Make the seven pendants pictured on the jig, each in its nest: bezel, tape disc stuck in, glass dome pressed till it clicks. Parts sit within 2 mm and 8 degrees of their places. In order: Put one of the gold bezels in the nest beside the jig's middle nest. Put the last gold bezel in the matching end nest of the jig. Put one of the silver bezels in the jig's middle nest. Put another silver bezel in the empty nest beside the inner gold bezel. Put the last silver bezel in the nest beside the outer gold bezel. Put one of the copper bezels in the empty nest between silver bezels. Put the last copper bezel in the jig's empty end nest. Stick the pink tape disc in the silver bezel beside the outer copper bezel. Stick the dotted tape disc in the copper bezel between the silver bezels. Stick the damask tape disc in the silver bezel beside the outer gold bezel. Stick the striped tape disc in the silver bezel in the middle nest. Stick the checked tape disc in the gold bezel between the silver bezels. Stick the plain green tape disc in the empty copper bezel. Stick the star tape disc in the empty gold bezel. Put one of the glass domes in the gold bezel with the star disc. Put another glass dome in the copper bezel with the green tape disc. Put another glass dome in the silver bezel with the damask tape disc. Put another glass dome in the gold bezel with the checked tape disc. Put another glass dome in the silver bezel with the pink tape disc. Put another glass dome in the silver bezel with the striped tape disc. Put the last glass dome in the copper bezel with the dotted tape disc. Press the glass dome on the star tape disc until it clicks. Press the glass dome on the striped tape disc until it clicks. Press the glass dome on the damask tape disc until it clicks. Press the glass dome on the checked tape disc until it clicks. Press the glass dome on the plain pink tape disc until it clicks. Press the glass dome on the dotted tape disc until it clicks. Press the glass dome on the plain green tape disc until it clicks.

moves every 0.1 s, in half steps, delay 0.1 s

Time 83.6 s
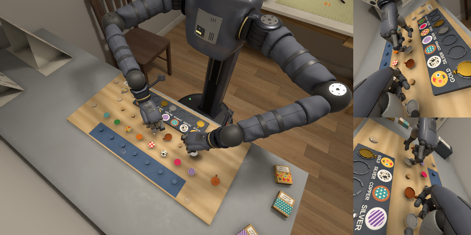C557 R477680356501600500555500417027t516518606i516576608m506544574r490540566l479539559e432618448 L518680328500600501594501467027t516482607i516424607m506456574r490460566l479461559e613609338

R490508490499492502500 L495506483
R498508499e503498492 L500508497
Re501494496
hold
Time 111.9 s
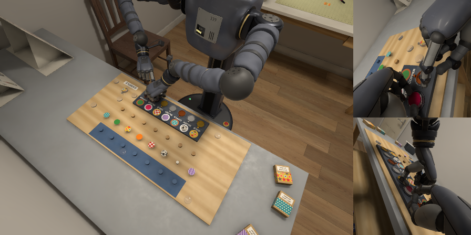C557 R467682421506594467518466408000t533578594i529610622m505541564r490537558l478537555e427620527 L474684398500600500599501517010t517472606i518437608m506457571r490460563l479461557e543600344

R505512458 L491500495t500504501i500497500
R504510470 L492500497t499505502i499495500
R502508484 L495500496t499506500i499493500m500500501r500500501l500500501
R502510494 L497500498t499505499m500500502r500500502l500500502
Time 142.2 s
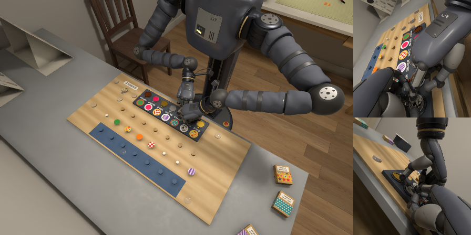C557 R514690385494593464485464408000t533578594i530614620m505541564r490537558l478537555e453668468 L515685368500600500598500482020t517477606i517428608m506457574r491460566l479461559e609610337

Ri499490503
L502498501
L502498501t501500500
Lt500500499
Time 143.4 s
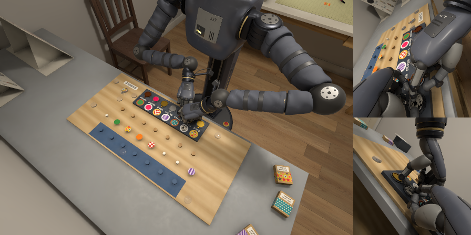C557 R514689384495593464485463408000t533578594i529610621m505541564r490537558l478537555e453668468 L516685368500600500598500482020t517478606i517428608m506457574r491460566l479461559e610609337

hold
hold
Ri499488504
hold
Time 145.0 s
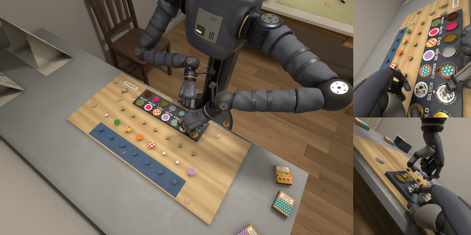C557 R516689386494593464485464408000t533578594i527607622m505541564r490537558l478537555e454669467 L516679348500600500598500520020t517478606i517428608m506457574r491460566l479461559e615607339

R499492482i501497501 L500500393500444500500
R499506489i501499500 L499502395499444502500
R500520497i500502499 L498506396498446499500
R500522503i500503499 L497506401498448499500
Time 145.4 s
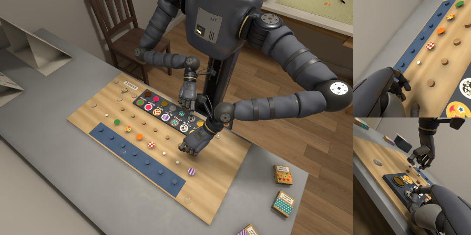C557 R516688383494594465485465408000t533578594i529605623m505541564r490537558l478537555e455668465 L516679324500600500581500558020t517478606i517428608m506457574r491460566l479461559e613608338

R500520503i500503499 L498506409498452499500e464498487
R500510497i500501500e498498493 L499510430498464499500e472500490
R502498494 L499510456500478500500e484504495
R508494493 L501512480500490500500
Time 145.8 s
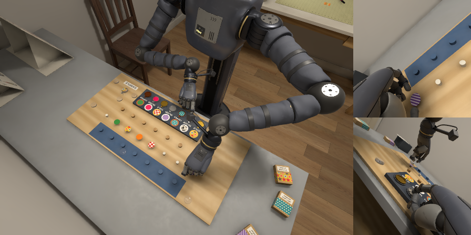C557 R516689383494593464485464408000t533578594i529611621m505541564r490537558l478537555e455668465 L515680307500600500560500580020t517478606i517428608m506457574r491460566l479461559e607609336

R511494496 L499508494
R507490501i501499501 L500504500
R500484503i501499501
R496476505
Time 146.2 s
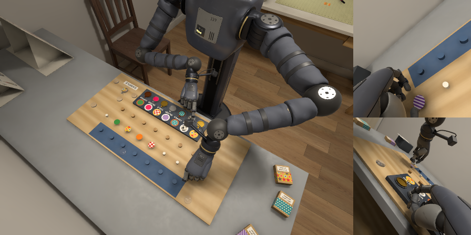C557 R518688383494594466485465407000t533578594i529610622m505541564r490537558l478537555e456668463 L515682306500600500558500582020t517478606i517428608m506457574r491460566l479461559e606609336

R497474508i500500499
R498482506 L500500503
hold
hold
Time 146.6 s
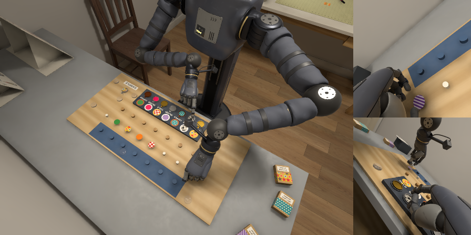C557 R517683384494594466485465407000t533578594i529610621m505541564r490537558l478537555e455668462 L515682306500600500558500582020t517478606i517428608m506457574r491460566l479461559e606609336

hold
L500512500t500499500i500501500
Ri500500501 L502524501t500496500i500504499m500500498r499500498l500500499
L502526501t500499500i500501500m500499500r499500500l501500500
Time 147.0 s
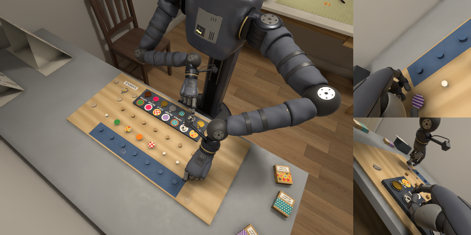C557 R517683384494594466485466407000t533578594i529610621m505541564r490537558l478537555e455668462 L515684306500600500558500582019t517477606i517430607m506457574r490460566l479461559e606610336

L502522501t500497499i500503499m500500499r500500499l500500499
Lt500501500i500499500m500500501r500500501l500500501
Lm500500501
hold
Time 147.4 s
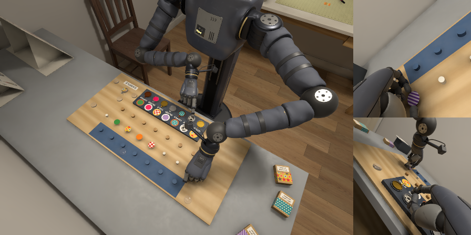C557 R517683384494594466485466407000t533578594i529610622m505541564r490537558l478537555e455668462 L515687306500600500558500582018t517476606i517430607m506456574r490460566l478461560e605611336

hold
Lt500496501i500504501
hold
Lt501496500i501505500
Lt501497500i501504500
Li500501500
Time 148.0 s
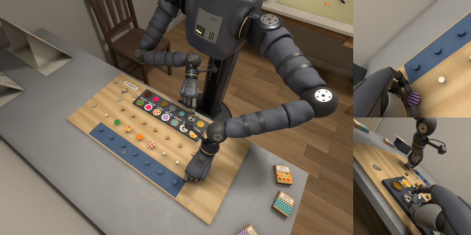C557 R517683384494594466485466407000t533578594i529610622m505541564r490537558l478537555e455668462 L515687306500600500558500582012t517472607i518434608m506456574r490460566l478461560e605611336

Lt500498500
L499502502t500501499i500502499m500500499l501500499
Lm500500498r500500498l501500498
R497500500 Lt500501499i501503499m500500497
R495498503500498500500 Lt500499500r500500497l500499498
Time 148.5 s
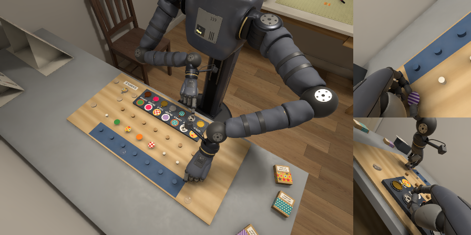C557 R517683384494594466485466407000t533578594i529610622m505541564r490537558l478537555e455668462 L515687306500600500558500582012t517473606i518435607m506456573r490460565l479461559e605611336

R491496508500496500500 Li500502500
R480496515500494500500 L500494500m500500499
R473494522500492500500 L500486500l500500499
R467492525500490500500e455474534 L500480500
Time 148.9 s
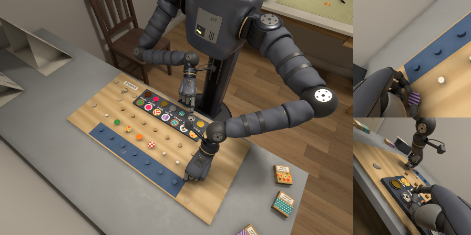C557 R514683386495594466488466407000t533578594i529610622m505541564r490537558l478537555e450666467 L515687306500600500558500582011t517472607i518436608m506456571r490460563l479460557e606611336

R469492526500488500500e453470537 L500478503
R468494528500488500500e455470541 L496482515500504500500
R466494527500490500500 L491488534500510500500
R466494527501490498500 L484492562500518500500
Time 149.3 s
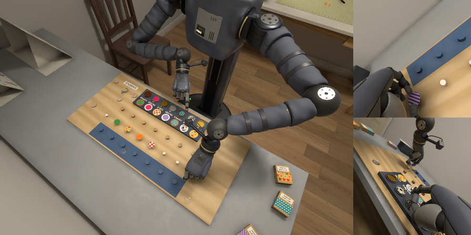C557 R507681392498594466496465406000t533578594i529610622m505541564r490537558l478537555e441660476 L515683308500600500560500580011t517472607i518436608m506456570r490460563l478460556e607610336

R466494527501488498500 L477492587500526500500e496496499
R466496527500488500500 L474494604500530500500e490494497
R466498527500490500500 L471496610500532500500
R469500526500490500500 L471498610500532500500
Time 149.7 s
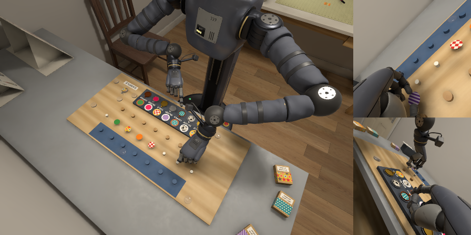C557 R500680398501594466504466406000t533578594i529610622m505541564r490537558l478537555e433652487 L510681328500600499574500567011t517472607i518436608m506456570r490460563l478460556e605609336

R467498525500488500500 L471498610500532500500
R466500527500488500500 L471500610500532500500
R466500527500490500500 L470502612502532501500e453508491
R469500526500490500500 L470502612503532500500e443506491
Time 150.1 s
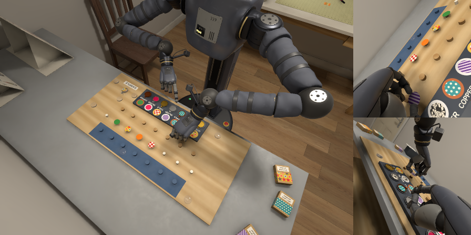C557 R493680403504594466512466407000t533578594i529610622m505541564r490537558l478537555e428644499 L504681352500600499588500548011t517472607i518436608m506456570r490460563l478460556e597612334

R471502523500490500500 L471504610501532498500e438510492
R479506517 L474506604500532500500e434514496
R487508510500496500500 L475504595500528500500e434516499
R495508503 L482506570500520500500e449512500
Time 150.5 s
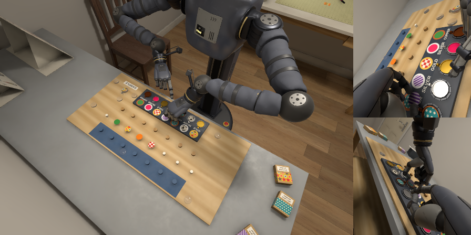C557 R488681408506594466517466408000t533578594i529610622m505541564r490537558l478537555e426638507 L498682375500600499597500526011t517472607i518436608m506456570r490460563l478460556e583614333

R497508500 L489508543502514501500
L495510519
L501508506
R501500498
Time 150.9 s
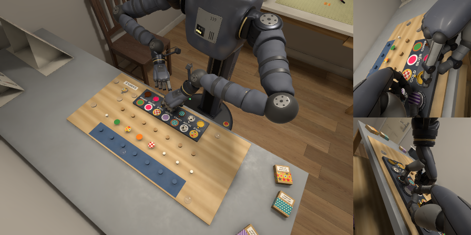C557 R487682408506594466518466408000t533578594i529610622m505541564r490537558l478537555e427638507 L496684383500600500598500517011t517472607i518436608m506456570r490460563l478460556e578616334

L500502500
hold
hold
R502504484 L498500499
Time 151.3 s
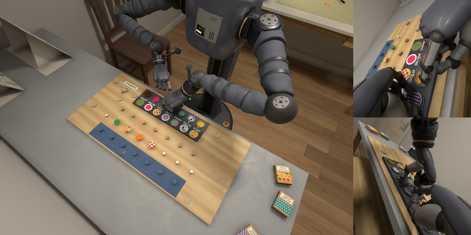C557 R487682408506594466518466408000t533578594i529610622m505541564r490537558l478537555e427638507 L496684383500600500598500517011t517472607i518436608m506456570r490460563l478460556e578616334

R503508467 L497500498i500501500
R504510457 L494500495t500501500i500499500
R505510458 L491500495t500503500i500498500
R505508471 L492500497t500504501i500496500
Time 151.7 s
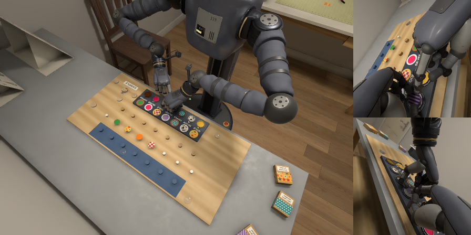C557 R488684401506594466518466408000t533578594i529610622m505541564r490537558l478537555e427641499 L495684382500600500598500517011t517472606i518436608m506456570r490460563l478460556e578616334

R502508484 L494498498t499505502i499495500
R501510493e499500492 L496498499t499506500i499494500m500500502r500500502l500500501
R501510498 Lm500500503l500500502
R500508500 Lt500503499r500500502
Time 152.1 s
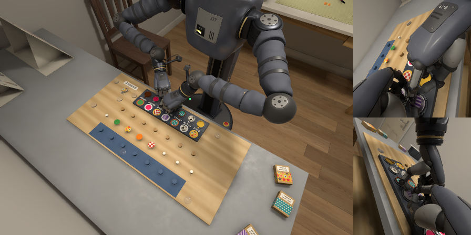C557 R489686398506594466518466408000t533578594i529610622m505541564r490537558l478537555e427642496 L494684382500600500598500517021t517479607i517429608m506456571r490460563l478460557e577616334

R500508500 Lt500501499m500500502r500500502
Ll501500501
hold
hold
